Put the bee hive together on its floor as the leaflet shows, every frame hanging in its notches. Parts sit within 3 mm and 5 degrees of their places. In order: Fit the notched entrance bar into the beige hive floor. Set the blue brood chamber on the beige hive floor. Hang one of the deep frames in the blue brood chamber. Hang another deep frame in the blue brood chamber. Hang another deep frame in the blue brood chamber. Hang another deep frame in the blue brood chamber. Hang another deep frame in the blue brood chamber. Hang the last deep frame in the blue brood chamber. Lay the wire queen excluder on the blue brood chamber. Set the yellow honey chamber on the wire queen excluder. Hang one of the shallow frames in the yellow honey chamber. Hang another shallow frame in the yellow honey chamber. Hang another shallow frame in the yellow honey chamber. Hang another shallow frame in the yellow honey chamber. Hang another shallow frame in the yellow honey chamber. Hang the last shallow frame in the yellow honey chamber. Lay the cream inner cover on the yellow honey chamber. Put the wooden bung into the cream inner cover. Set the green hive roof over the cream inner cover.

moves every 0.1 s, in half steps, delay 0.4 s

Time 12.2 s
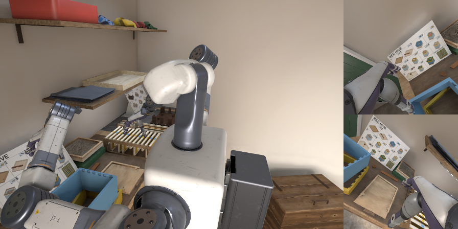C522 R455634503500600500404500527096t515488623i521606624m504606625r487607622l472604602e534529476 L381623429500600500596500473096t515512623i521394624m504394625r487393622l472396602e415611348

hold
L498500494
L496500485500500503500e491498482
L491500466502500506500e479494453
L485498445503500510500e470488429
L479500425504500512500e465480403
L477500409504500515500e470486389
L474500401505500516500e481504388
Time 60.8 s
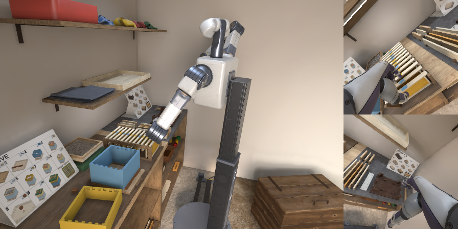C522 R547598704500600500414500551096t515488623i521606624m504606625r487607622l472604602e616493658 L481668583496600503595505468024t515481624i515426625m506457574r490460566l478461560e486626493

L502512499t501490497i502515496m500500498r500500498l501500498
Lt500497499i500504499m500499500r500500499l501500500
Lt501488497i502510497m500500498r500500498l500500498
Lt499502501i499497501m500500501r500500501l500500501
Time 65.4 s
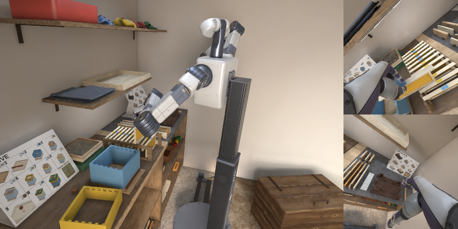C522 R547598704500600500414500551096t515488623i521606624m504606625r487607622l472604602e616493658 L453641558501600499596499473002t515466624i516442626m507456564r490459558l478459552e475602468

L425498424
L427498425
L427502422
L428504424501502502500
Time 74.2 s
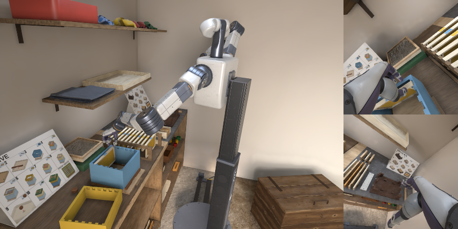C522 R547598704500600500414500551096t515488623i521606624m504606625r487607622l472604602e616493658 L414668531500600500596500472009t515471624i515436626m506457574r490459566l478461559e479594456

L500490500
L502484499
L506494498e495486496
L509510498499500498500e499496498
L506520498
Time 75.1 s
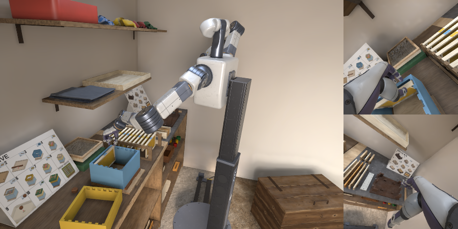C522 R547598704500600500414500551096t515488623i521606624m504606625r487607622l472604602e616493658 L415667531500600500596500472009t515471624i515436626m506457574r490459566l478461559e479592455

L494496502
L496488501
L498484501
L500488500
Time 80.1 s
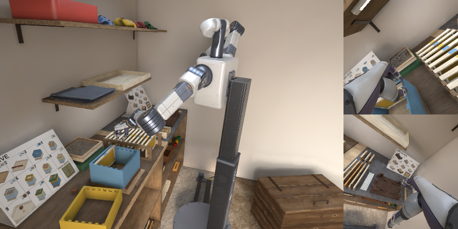C522 R547598704500600500414500551096t515488623i521606624m504606625r487607622l472604602e616493658 L424662539484599505595517473010t515472624i515436625m506457575r490460566l478461560e481593454

L499528498501500502500
L498520501
L497510502
L494504502
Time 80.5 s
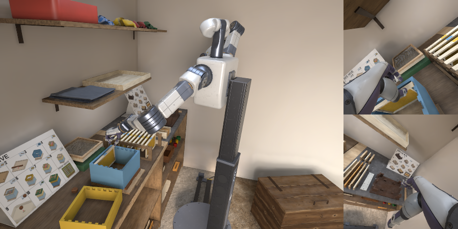C522 R547598704500600500414500551096t515488623i521606624m504606625r487607622l472604602e616493658 L416666531481598506594520473010t515472624i515436625m506457575r490460566l478461560e482591452

L494500502
L494494502
L496488501
L500480500
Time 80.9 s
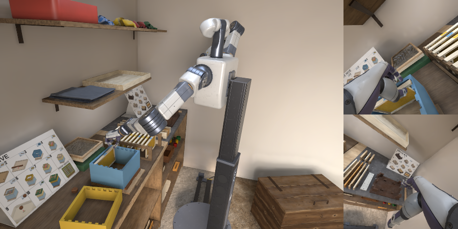C522 R547598704500600500414500551096t515488623i521606624m504606625r487607622l472604602e616493658 L415670531480598506594521473010t515472624i515436625m506457575r490460566l478461560e482594453

L503480500
L502488499
hold
hold
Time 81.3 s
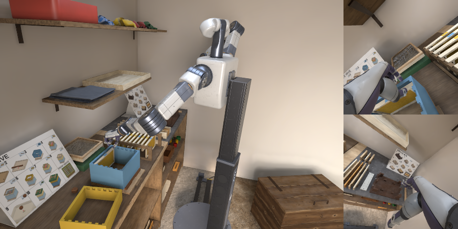C522 R547598704500600500414500551096t515488623i521606624m504606625r487607622l472604602e616493658 L414669531480598506594521473010t515472624i515436625m506457575r490460566l478461560e482594453

hold
hold
hold
hold
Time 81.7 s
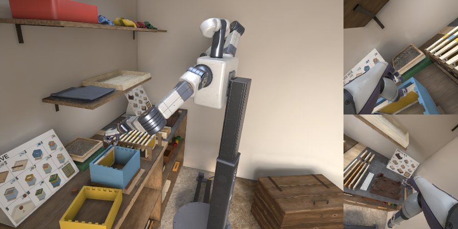C522 R547598704500600500414500551096t515488623i521606624m504606625r487607622l472604602e616493658 L414666531480598506594521473010t515472624i515436625m506457575r490460566l478461560e482592453

hold
L508498507t500499500
L517496515499500498500t501494499i501503499m500500499r500500499l500500499
L533494530498500497500t500497500i500502500r500501500l501500500
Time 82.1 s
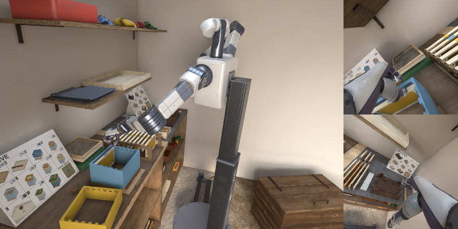C522 R547598704500600500414500551096t515488623i521606624m504606625r487607622l472604602e616493658 L414666531480598506594521473010t515472624i515436625m506457575r490460566l478461560e482592453

L547494544498500494500t500496499i500502499r500500499l500500499
L563494558498500494500t500495499i500504499m500500497r500500497l500500497e496526521
L572494563498500494500t500501501i500500501m500500501r500499500l500501500e496532528
L576498568498500491500t500499500i500500501m499500500l500500501e500544536
L574502566498500491500t500496499i500503499m500500498r500500499l501500499e500550543
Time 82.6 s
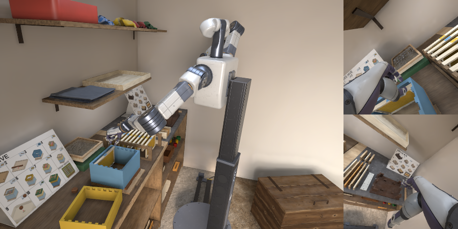C522 R547598704500600500414500551096t515488623i521606624m504606625r487607622l472604602e616493658 L418666534481598505594520473006t515468624i516438625m506457574r490460566l478461559e482594453

L574504566497500492500t500502500i500499500m500500501r500500501l500500501e502552549
L574502566497500492500
L576504568498500491500m500500502l500500502
L576508568498500491500
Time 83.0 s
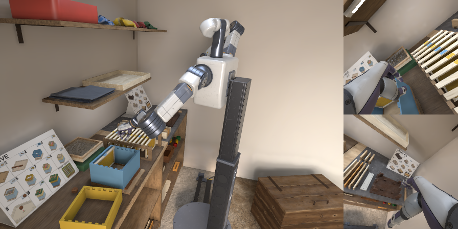C522 R547598704500600500414500551096t515488623i521606624m504606625r487607622l472604602e616493658 L433665548486599504595514473004t515467624i516438625m506457574r490459565l478461559e481601459

L574510566497500492500
L573512565497500492500e514548570
L567518560497500492500e513540566
L558524551498500494500e520536558
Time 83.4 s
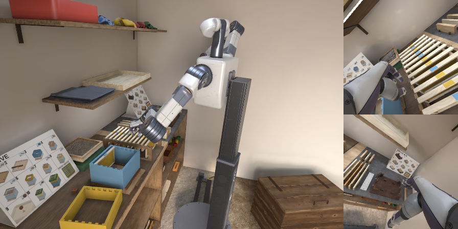C522 R547598704500600500414500551096t515488623i521606624m504606625r487607622l472604602e616493658 L449665562492600503596508473006t515468624i516438625m506457574r490460566l478461560e483613470

L540530535499500496500e519526538
L524532522500500497500e514516522
L512528509
L501520502
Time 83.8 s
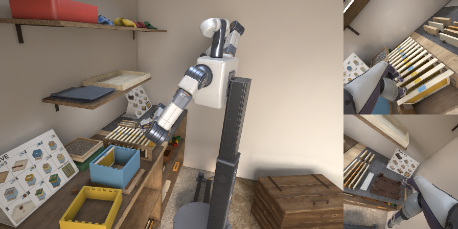C522 R547598704500600500414500551096t515488623i521606624m504606625r487607622l472604602e616493658 L465668576498600501596502473006t515469624i516438625m506457574r490459566l479461560e486623485

L499510498
hold
L500500500
hold
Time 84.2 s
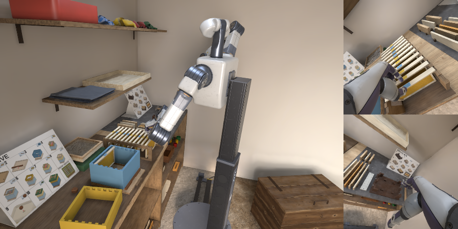C522 R547598704500600500414500551096t515488623i521606624m504606625r487607622l472604602e616493658 L471674581500600500596500473006t515469624i516438625m506457574r490459566l479461560e489627491

hold
L501506502499498498500
L500512503
L500516503
L501518502
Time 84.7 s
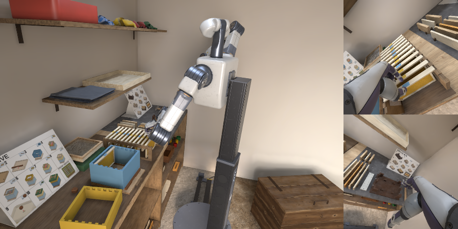C522 R547598704500600500414500551096t515488623i521606624m504606625r487607622l472604602e616493658 L471676581500600500596500473006t515469624i516438625m506457574r490459566l479461560e490627490

L500518500
L499514498
L500508500
hold
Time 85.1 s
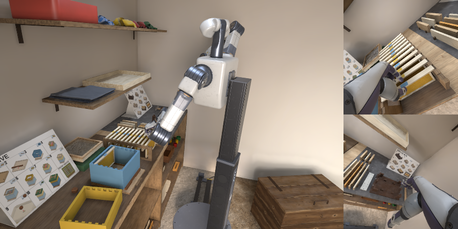C522 R547598704500600500414500551096t515488623i521606624m504606625r487607622l472604602e616493658 L471678582501600500596499474006t515469624i516438625m506457574r490459566l479461560e490628491

Li499499501
Lt500495500i500503501
hold
Li500505500
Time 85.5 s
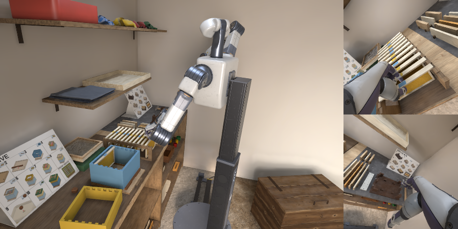C522 R547598704500600500414500551096t515488623i521606624m504606625r487607622l472604602e616493658 L471681582500600500596499474006t515469624i516439625m506457574r490459566l479461560e491628491

Lt500499500i500504499
Lt501494498i501508497m500500498r500500498l500500498
Lt501493498i502509497m500500497r500500497l501500497
Lt501491497m500500497
Li501508498m500500497r500500497l501499497
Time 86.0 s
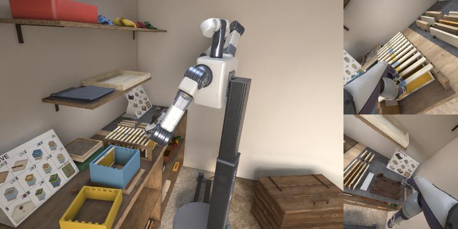C522 R547598704500600500414500551096t515488623i521606624m504606625r487607622l472604602e616493658 L471681582500600500596499474003t515466625i515440626m506457574r490459566l479461560e491629491

Lm500500497r500500497
Lm500500497l500500498
Lm500500497r500500497l500500498
L500498500
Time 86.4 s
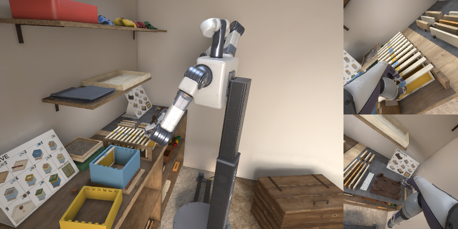C522 R547598704500600500414500551096t515488623i521606624m504606625r487607622l472604602e616493658 L471681582501600500596499474002t515466624i516442626m506456571r490459563l479461557e491629491

L500490500m500500497r500499498l500499498
L500476500
L500454500
L500434500m500499498r499499499l500499499e481490502
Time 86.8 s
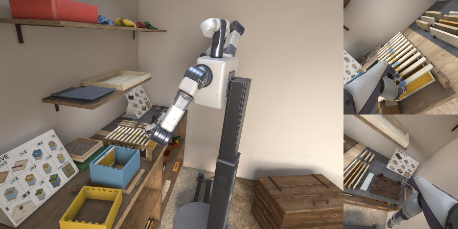C522 R547598704500600500414500551096t515488623i521606624m504606625r487607622l472604602e616493658 L471681582501600500596499474002t515466624i516442626m506456568r490460560l479460554e491629491

L498416501e475486507
L499408498e474488512
L498416497e479488512
L493428491e479488506
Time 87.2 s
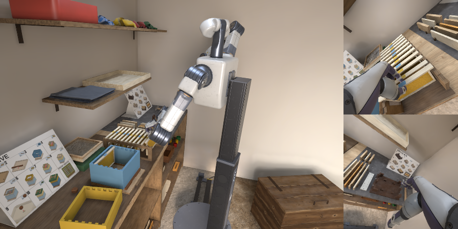C522 R547598704500600500414500551096t515488623i521606624m504606625r487607622l472604602e616493658 L471674582501600500596499474002t515466624i516442626m507456565r490459559l479459553e490628491

L480438475e476480486
L463444455
L447454435
L439470421
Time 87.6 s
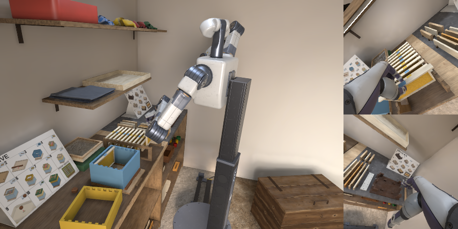C522 R547598704500600500414500551096t515488623i521606624m504606625r487607622l472604602e616493658 L470655581500600500596500474002t515466624i516442626m507455564r490458558l478459552e485625493

L436480418
L434484415e494428401
L434490415e498418403
L432492413
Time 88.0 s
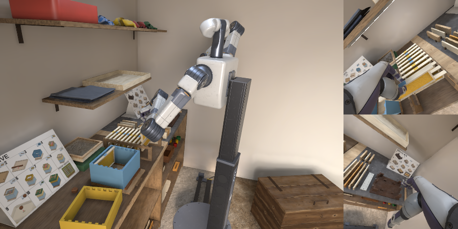C522 R547598705500600500414500551096t515488623i521606624m504606625r487607622l472604602e616493658 L462645570500600500596499474002t515466624i516442626m507455564r490458558l478459552e480619485

L434494415
L435494416
L432496413500502500500
L432496413
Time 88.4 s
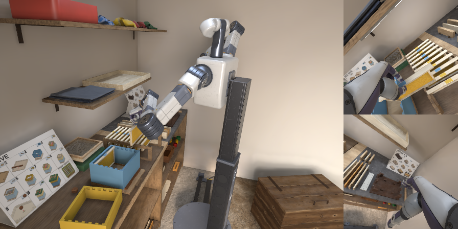C522 R547598704500600500414500551096t515488623i521606624m504606625r487607622l472604602e616493658 L448642552501600499596499473002t515466624i516442626m507455564r490458558l478459552e479604465

L434498415
L435500416
L440506423
L447510435
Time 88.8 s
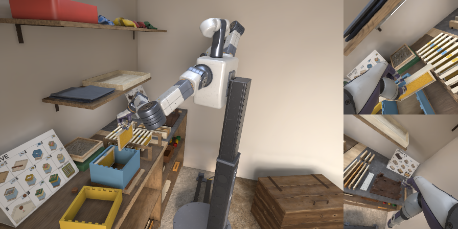C522 R547598704500600500414500551096t515488623i521606624m504606625r487607622l472604602e616493658 L433641533501600499596499473002t515466624i516442626m507455564r490458558l478459552e482585449

L464512454
L478512472
L491508489
hold
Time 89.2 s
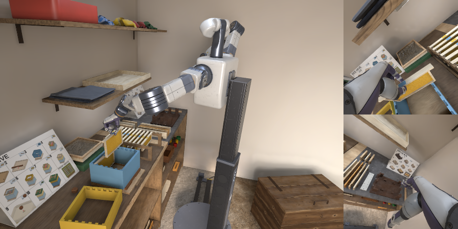C522 R547598704500600500414500551096t515488623i521606624m504606625r487607622l472604602e616493658 L420642516501600499596499472002t515466624i516442626m507455564r490458558l478459552e484566442

hold
hold
L500500500
L500506497501500502500
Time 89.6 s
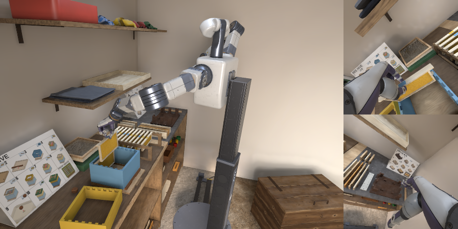C522 R547598704500600500414500551096t515488623i521606624m504606625r487607622l472604602e616493658 L416644511501600500596499472002t515466624i516442626m507455564r490458558l478459552e484563441

L500514497
L502534499500500503500
L502560499
L502578499501500502500
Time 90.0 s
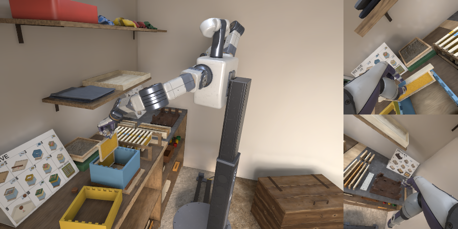C522 R547598704500600500414500551096t515488623i521606624m504606625r487607622l472604602e616493658 L416644511500600500596499472002t515466624i516442626m507455564r490458558l478459552e484563441

L500584500
L502578499
L502558499
L501536502
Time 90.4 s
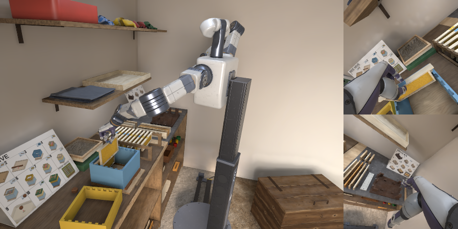C522 R547598704500600500414500551096t515488623i521606624m504606625r487607622l472604602e616493658 L416651510499600500596501472002t515466624i516442626m507455564r490458558l478459552e484568442

L501524502e498516507
L500516500
hold
hold
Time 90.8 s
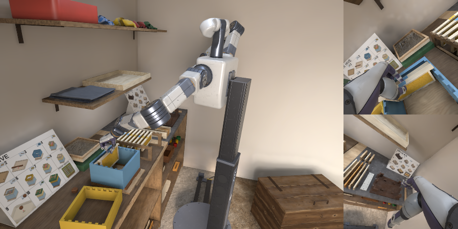C522 R547598704500600500414500551096t515488623i521606624m504606625r487607622l472604602e616493658 L416667510499600500596501472002t515466624i516442626m507455564r490458558l478459552e486581444

hold
L500502500
L500504500
L500508500500502500500
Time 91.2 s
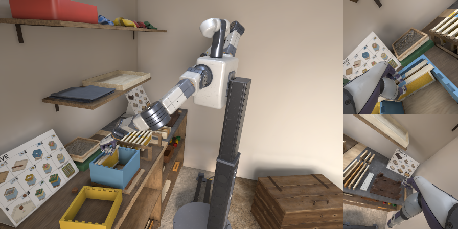C522 R547598704500600500414500551096t515488623i521606624m504606625r487607622l472604602e616493658 L416671510499600500596501472002t515466624i516442626m507455564r490458558l478459552e486584445

L500510500
L500508500
L500504500
hold
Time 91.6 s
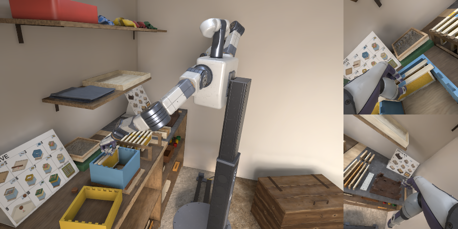C522 R547598704500600500414500551096t515488623i521606624m504606625r487607622l472604602e616493658 L416671510499600500596501472002t515466624i516442626m507455564r490458558l478459552e486584445

hold
hold
Lt500496499i501505498
Lt499500500i500501500
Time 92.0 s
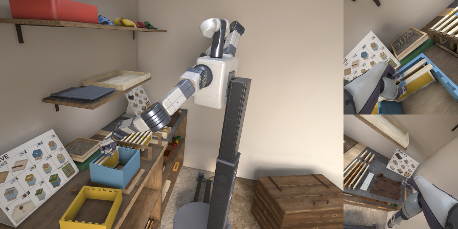C522 R547598704500600500414500551096t515488623i521606624m504606625r487607622l472604602e616493658 L416673510499600500596501472002t515466624i516442626m507455564r490458558l478459552e486585446

Lt500502500i500498500
Lt500503500i499496500
hold
Lt500501500i499496500m500500501r500500501l500500501
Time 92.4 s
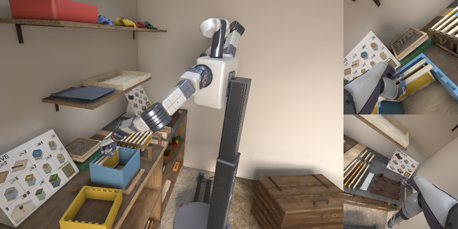C522 R547598704500600500414500551096t515488623i521606624m504606625r487607622l472604602e616493658 L416673510499600500596501472003t515466624i516441626m507455564r490458558l478459552e486585446

Lt500499500i500498500m500499503r500500503
Li500499500m500499504l500501502
Lm500500502r500500503
Lm500500502l500500502
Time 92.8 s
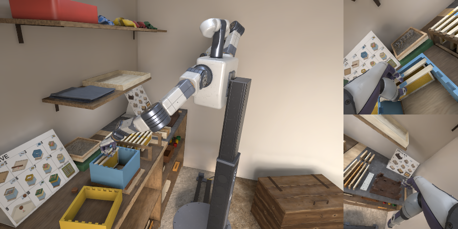C522 R547598704500600500414500551096t515488623i521606624m504606625r487607622l472604602e616493658 L416673510499600500596501472008t515469624i515438626m507455564r490458558l478459552e486585446

Ll500500502
Li500501499m500500502r500501501
hold
L500494500r500501501l501500501
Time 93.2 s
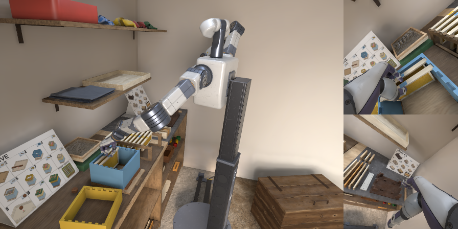C522 R547598704500600500414500551096t515488623i521606624m504606625r487607622l472604602e616493658 L416673510499600500596501472007t515468624i515437626m507455567r490458561l478459554e486585446

L500484500m500500502r500500502l501500501
L502472506l500500502
L505462514m499500502r500500502
L514460535m499500502
L527464560499500498500r500501501l501501501
